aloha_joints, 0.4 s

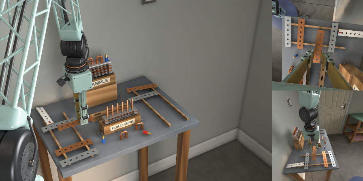R joints 34 50 114 0 15 57, 610 -391 872, 1 0 -100, 100 -3 1, 31. Torso joints 245. Base. Camera -597 18 1795, 74 -41 -53, -49 -87 -1
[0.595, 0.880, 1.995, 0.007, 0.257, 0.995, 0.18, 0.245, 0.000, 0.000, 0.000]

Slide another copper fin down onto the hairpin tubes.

[0.659, 0.782, 1.958, 0.010, 0.403, 0.920, 0.13, 0.245, 0.000, 0.000, 0.000]
